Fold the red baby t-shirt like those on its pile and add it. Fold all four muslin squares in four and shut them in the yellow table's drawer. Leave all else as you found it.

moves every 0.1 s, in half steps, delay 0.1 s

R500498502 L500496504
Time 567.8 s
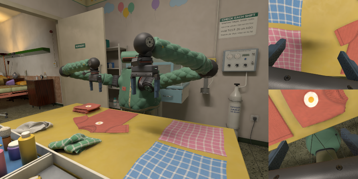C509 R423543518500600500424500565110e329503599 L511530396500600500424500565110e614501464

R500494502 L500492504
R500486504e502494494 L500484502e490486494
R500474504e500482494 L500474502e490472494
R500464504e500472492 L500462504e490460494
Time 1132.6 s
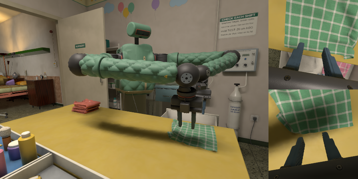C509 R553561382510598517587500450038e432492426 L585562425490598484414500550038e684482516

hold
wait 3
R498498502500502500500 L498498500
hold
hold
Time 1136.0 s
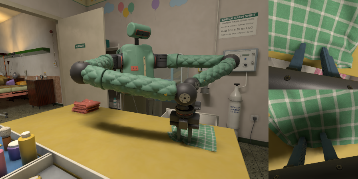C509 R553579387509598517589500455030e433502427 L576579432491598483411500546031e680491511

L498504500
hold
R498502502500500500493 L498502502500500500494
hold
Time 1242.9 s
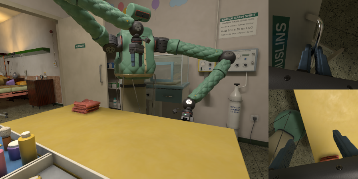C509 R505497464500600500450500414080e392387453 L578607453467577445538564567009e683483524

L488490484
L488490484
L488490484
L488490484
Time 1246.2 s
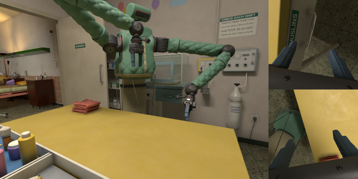C509 R505497464500600500450500414080e392387453 L587584466469580449539560570067e694469543

L514464530508502496500e512478530
L510474520506502496500e508486520
L506482512504500498503e504492510
Le500498500
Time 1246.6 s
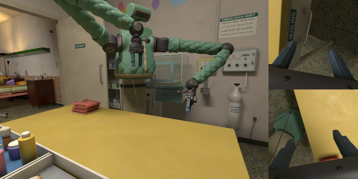C509 R505497464500600500450500414080e392387453 L590577471471583453541555573067e697464551

hold
hold
hold
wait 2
R480500494500500500503
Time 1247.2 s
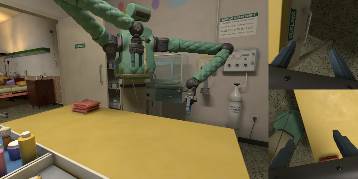C509 R505497464500600500450500414080e392387453 L591577472471584454541555573070e698464553

R458502486500500500505
R430504477e428526529
R414504471500500500503e406548535 L496496502
R406504467e388580539
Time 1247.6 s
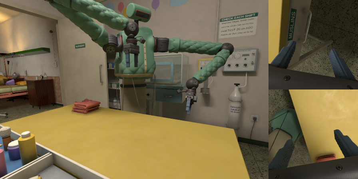C509 R495498460500600500450500414088e383390456 L591577472471584454541555573070e698464553

R406506469500500500503e391592543
R406506471e399580553
R408504475500500500503e405580559
R408506481e411576565
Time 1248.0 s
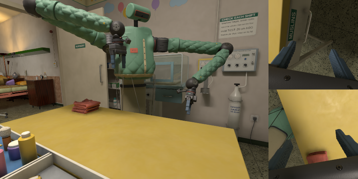C509 R476499453500600500450500413094e358406468 L590577472471584454541555573070e698464553

R404506483e415562575
R404504489e429554577
R402504493498500502505e427570583
R404504503e431574587
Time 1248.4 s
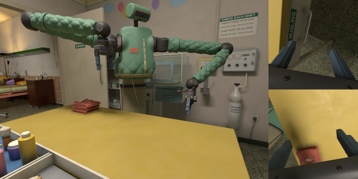C509 R456501450501600500450501413099e339421485 L591577472471584454541555573070e698464553

R402504511e439568593
R406502521e447554597
R408504531500502500504
R410502537500500500500
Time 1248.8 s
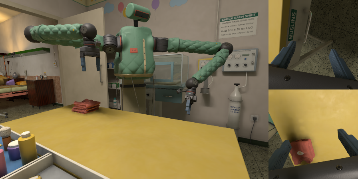C509 R436502452500600500450500413103e325436507 L590577472471584454541555573070e698464553

R410502541
R414500541500498502500
R414502541500496502503
R415502543500496502500
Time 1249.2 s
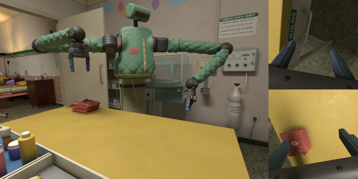C509 R417503461501600500451500413106e316452533 L590577472471584454541555573070e698464553

R413502545500494502500e495570614
R415500545500494500500e503568610
R415500545500494500500e509562608
R415500547500494502500e513552604
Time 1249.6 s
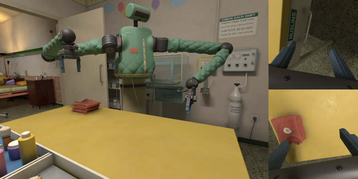C509 R398504469501600500454500411106e315467559 L590577472471584454541555573070e698464552

R417500547500494502503e517544600
R415500547500494502500e521540596
R415500547500492502504e525536592
R419500549500492502500e527532586
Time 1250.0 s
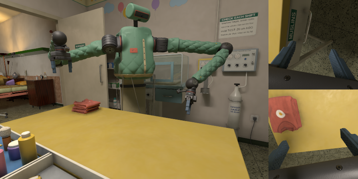C509 R380504479500600500458500409110e319479583 L590577472471584454541555573070e698464552

R419498549500492500500
R427498545500494500500e519484576
R438498537500494502500e509450564
R454498529e503442550
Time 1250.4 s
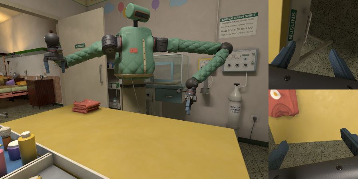C509 R364505488501600500463500407110e325483602 L590577472471584454541555573070e698464552

R470498520500498500500e502460530
R486498512500498500500
hold
hold
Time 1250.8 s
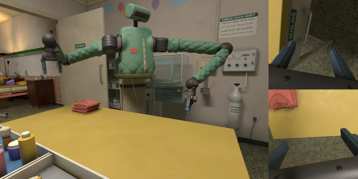C509 R358505491500600500465500406110e326475611 L590577472471584454541555573070e697464552

hold
R502496502
R504496502
R506494502
R506496502
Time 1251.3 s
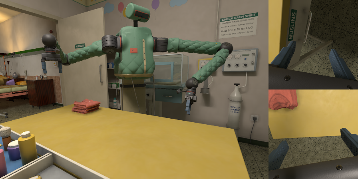C509 R358505491500600500465500406110e326475611 L590577472471584454541555573070e697464552

hold
hold
hold
hold
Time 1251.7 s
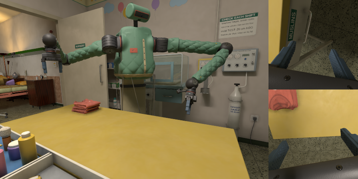C509 R359505491500600500465500406110e326475610 L590577472471584454541555573070e697464552

hold
hold
hold
hold
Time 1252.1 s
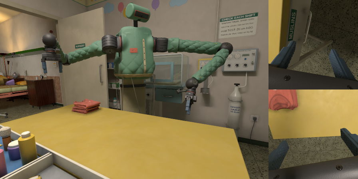C509 R359505491500600500465500406110e326475610 L590577472471584454541555573070e698464552

hold
hold
hold
hold
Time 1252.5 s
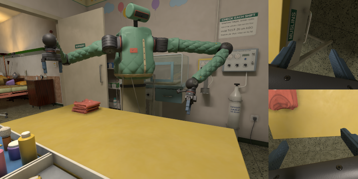C509 R359505491500600500465500406110e326475610 L590577472471584454541555573070e698464552

done
